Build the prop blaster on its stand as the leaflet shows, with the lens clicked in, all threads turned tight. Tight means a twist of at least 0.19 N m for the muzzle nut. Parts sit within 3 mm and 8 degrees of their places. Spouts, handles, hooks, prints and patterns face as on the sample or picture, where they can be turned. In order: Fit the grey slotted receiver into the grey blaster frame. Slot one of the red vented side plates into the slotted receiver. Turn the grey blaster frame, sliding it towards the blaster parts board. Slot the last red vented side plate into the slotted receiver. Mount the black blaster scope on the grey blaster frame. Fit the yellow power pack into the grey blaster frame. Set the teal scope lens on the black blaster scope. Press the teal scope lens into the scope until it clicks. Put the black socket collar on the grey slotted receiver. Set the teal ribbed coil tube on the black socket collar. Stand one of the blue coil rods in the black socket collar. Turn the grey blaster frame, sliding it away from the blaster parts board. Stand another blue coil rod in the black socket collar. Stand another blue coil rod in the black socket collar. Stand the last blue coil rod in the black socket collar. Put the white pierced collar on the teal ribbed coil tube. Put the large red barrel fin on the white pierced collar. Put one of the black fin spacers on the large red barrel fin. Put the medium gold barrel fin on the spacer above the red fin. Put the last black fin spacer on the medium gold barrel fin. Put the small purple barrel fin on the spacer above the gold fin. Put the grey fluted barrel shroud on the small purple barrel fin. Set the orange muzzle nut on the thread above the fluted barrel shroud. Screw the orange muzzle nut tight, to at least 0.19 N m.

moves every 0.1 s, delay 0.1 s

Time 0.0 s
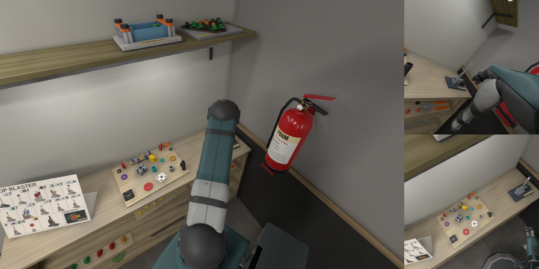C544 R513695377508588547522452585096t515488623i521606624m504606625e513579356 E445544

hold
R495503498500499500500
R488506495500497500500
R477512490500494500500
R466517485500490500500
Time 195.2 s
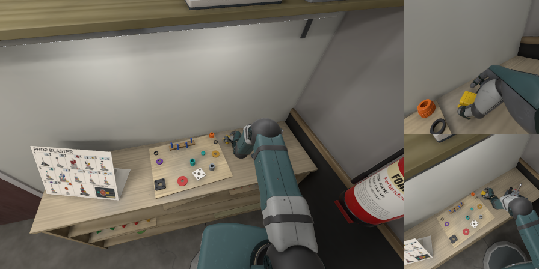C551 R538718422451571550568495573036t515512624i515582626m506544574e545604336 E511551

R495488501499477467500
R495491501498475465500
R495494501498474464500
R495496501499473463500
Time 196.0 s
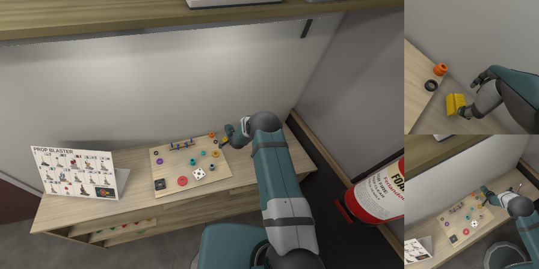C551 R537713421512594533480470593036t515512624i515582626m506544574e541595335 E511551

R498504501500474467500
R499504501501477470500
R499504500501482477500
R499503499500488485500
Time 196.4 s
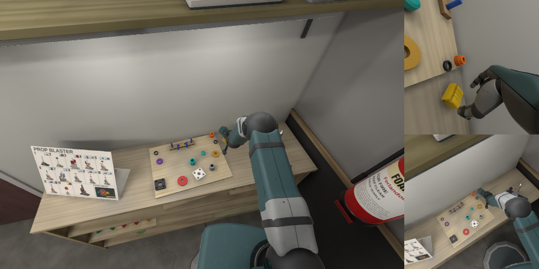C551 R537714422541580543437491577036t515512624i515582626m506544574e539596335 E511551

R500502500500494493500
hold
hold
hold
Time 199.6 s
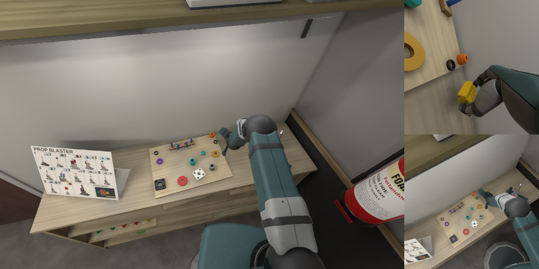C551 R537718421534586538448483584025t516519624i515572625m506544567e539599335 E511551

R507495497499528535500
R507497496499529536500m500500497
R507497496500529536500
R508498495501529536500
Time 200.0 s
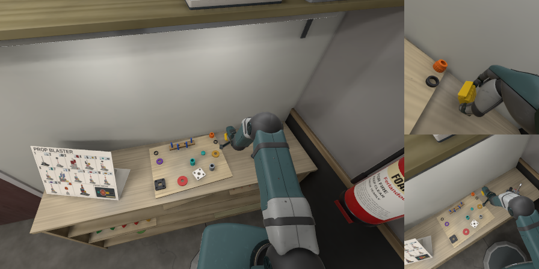C551 R539716420500595530500470595025t516519624i515572625m506544564e543597335 E511551

R508499494501528536500m500501499
R507501494501527535500
R506503494501526534500
R506505496501521528500
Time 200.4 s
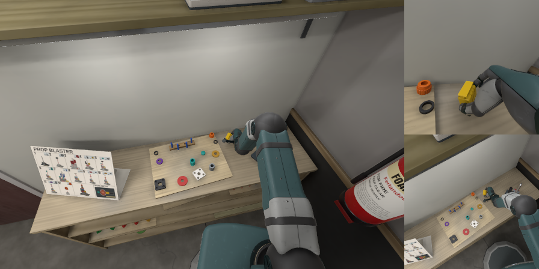C551 R540716418465585539550482585025t515519624i515572625m506545563e546597335 E511551

R504508497501515520500
R503512498501509512500
R502514498500505506500
R501509499
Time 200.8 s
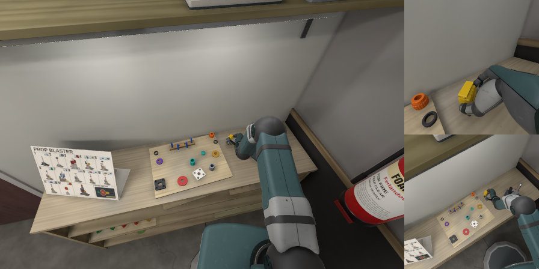C551 R541720417452574548569497573025t515519624i515572625m506545563e547602336 E511551

hold
R500499500500500500500
R500499500
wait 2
R500502499499501501500
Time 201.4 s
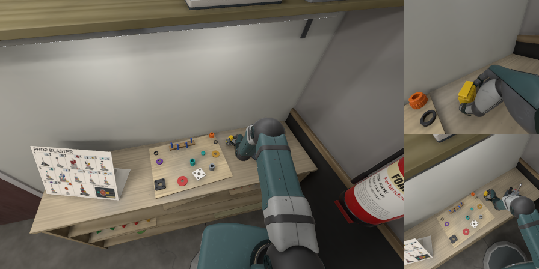C551 R541721417452573548569498572025t515519624i515572625m506545563e547604336 E511551

R500505499498501502500
R500506499
R500505499
hold
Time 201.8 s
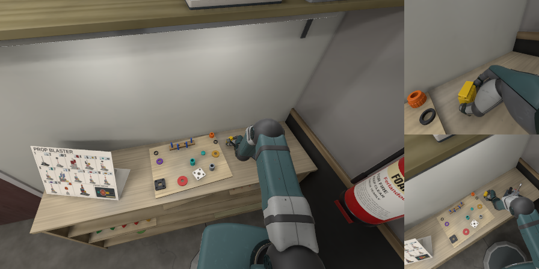C551 R541723416451573548570501571025t515519624i515572625m506545563e547605336 E511551

R500501500
hold
hold
Rt500511498i501489498
Rt500504500i500496500
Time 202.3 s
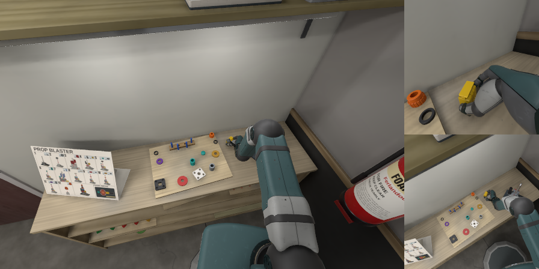C551 R541723416451573548570501571025t515519624i515572625m506545563e547605336 E511551

Rt500499500i500501500
Rt500497500i500503500
Rt500495500i500505500
Rt500492500i500510500m500499505
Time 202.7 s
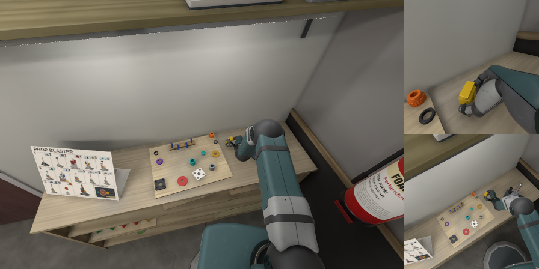C551 R541723416451573548570501571028t515516624i515574626m506545563e547605336 E511551

Rt500495500i500508500m500498507
R500500500t500498500i500504500m500499508
Rm500500506
Rm500501504
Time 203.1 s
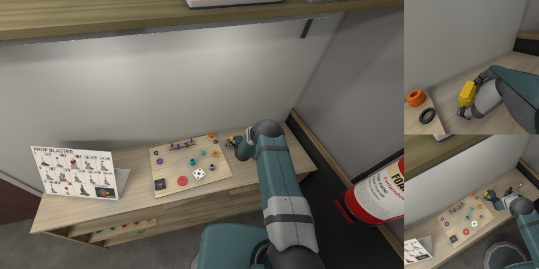C551 R541724416451573547570501571038t515510625i515583626m506543570e547605336 E511551

R500499500
R500493500
R500487500m500500501
R500479500
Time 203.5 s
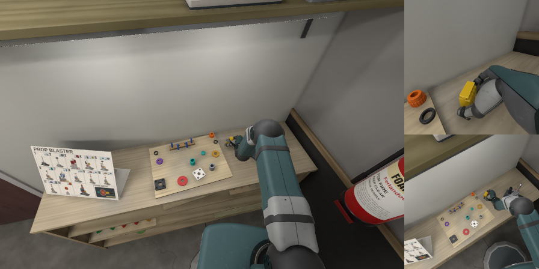C551 R541723416451573547570501571038t515510625i515583626m506544573e547604336 E511551

R500475500
R500478500
R500484500
R500492500
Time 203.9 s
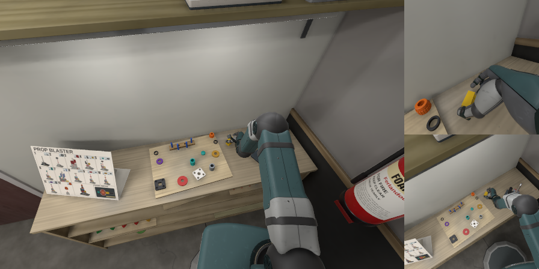C551 R541713416451573548570501571038t515510625i515583626m506544574e547596335 E511551

hold
hold
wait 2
R500505500499499499500
R501510501498498497500
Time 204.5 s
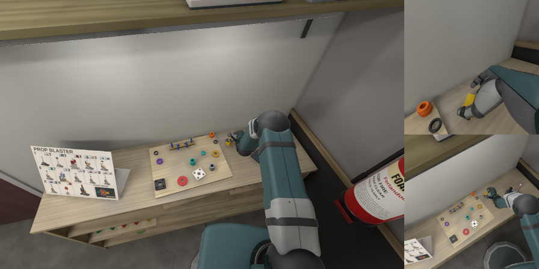C551 R541711416451573547570501571038t515510625i515583626m506544574e547594334 E511551

R501516501
R501518501
R501517500
R501512500
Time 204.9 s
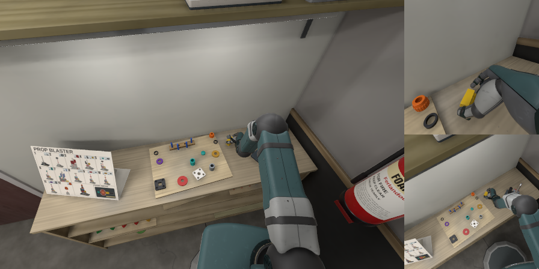C551 R541718417452575545569500572038t515510625i515583626m506544574e547599335 E511551

hold
hold
hold
hold
hold
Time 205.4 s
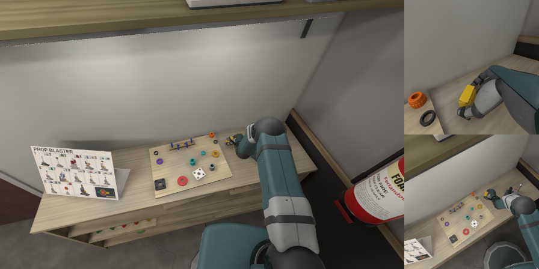C551 R542721417452575545569500572038t515510625i515583626m506544574e547602336 E511551

R500502500501501501500t500504500i500496500
R500503500502501502500
R500502500502501502500t500504500i500496500
R500500500501500500500t500504500i501495500
R499499501497497496500t501515498i502484498m500500498
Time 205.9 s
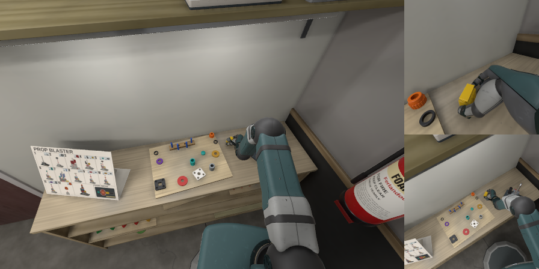C551 R542721417451573547570500571033t515514625i515579626m506544574e547604336 E511551

R499498502493493492500t502526495i503474494m500500497
R499498503490489487500t500498500i500504500m500500501
R499498503488486485500t500496500i500506500m500500502
R498497503488484484500i499506500
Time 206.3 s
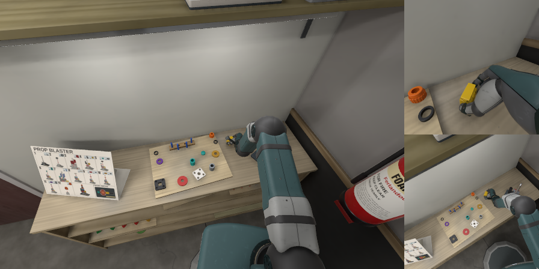C551 R541721417456582536563499578025t515519624i516574625m506544572e547601335 E511551

R498498503490482484500
R498499502491481484500i499500500
R498499502493481484500t500501500i500499500
R497498502495480485500
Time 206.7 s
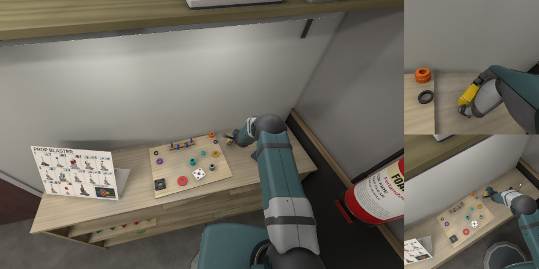C551 R541721417471595513541500591031t515515624i515579625m506544574e546598335 E511551

R497499502496480485500
R497499501497479485500
R497499501498479485500
R497500500500479485500
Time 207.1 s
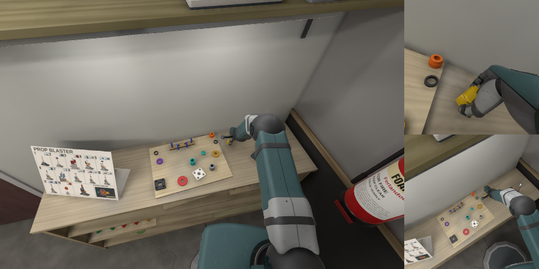C551 R541721417492600501512500599030t515516624i515578625m506544574e545598335 E511551

R497500500501479485500
R497500499502479485500
R497500499503479485500
R497501498504480485500
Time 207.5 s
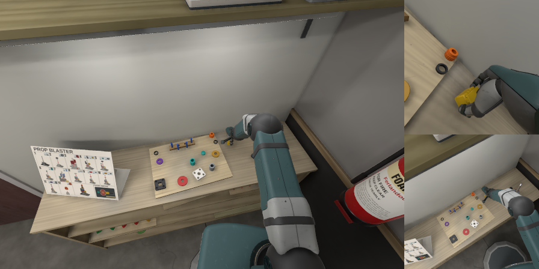C551 R541721417514599503481500598030t515516624i515578625m506544574e543598335 E511551

R497501498506480485500
R497501497507481485500
R497501497509481484500
R498501497510482484500
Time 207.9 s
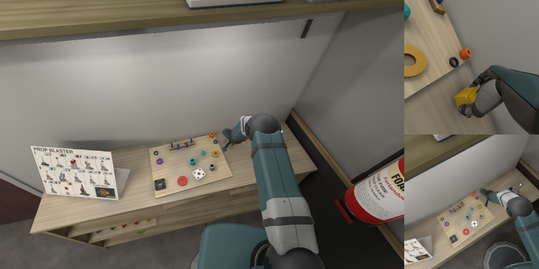C551 R540721417533593518453500588030t515516624i515578625m506544574e541598335 E511551

R499502496512484484500
R499503496513485485500
R499503497514487485500
R499503497513489487500
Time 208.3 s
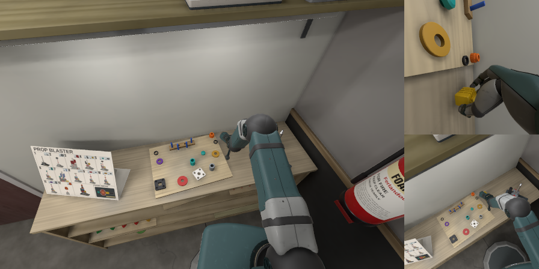C551 R540721417546578542433500574030t515516624i515578625m506544574e540599335 E511551

R499502497510493490500
R500501499505496495500
hold
hold
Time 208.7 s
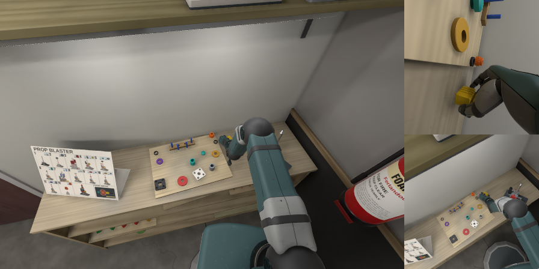C551 R540722416550564558424500565030t515516624i515578625m506544574e539603336 E511551

hold
hold
Rt500497500i500502500
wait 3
R500495500
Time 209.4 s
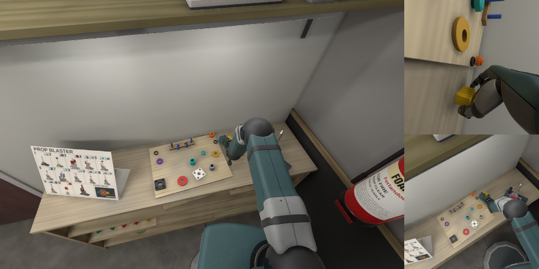C551 R540722417550564558424500565033t515514624i515580625m506544574e539603336 E511551

R500488500
R500483500
R500481500
R501486500
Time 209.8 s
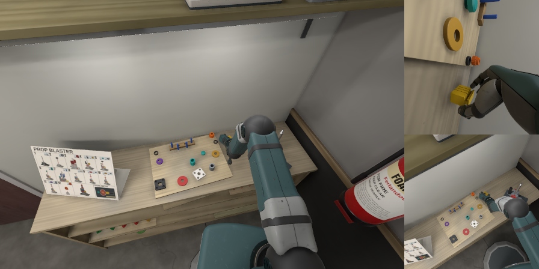C551 R540717417550564558424500565034t515513624i515580625m506544574e539599335 E511551

R501493500
R501499499500500500500
R500500500
hold
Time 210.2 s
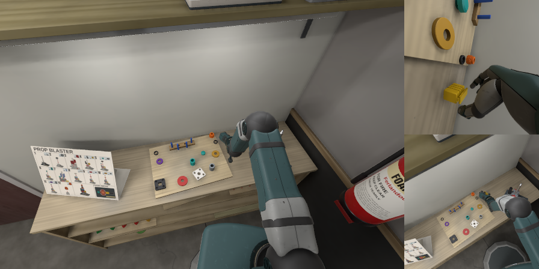C551 R540714416550564558424500565034t515513624i515580625m506544574e539596334 E511551

R501499500500502503500t500506500i500495500
R502497500500505508500
R503494501500510515500i500495500
R504491501499515523500t500510499i501490499m500500499
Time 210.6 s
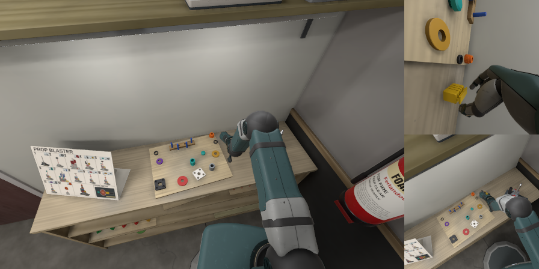C551 R540713416548568555428494569027t515518624i515576625m506544574e539595334 E511551

R506490500499519529500t500501500i500499500m499500500
R507491500499522533500m500500501
R508492500500523535500m500500501
R507495500500524536500i500501500
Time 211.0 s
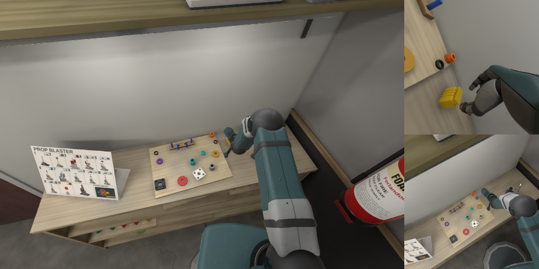C551 R542710416528586543460470586023t515520624i515574625m506544574e542592334 E511551

R507497500500524536500
R506499500501523536500
R505501499501523536500
R505502498501523536500
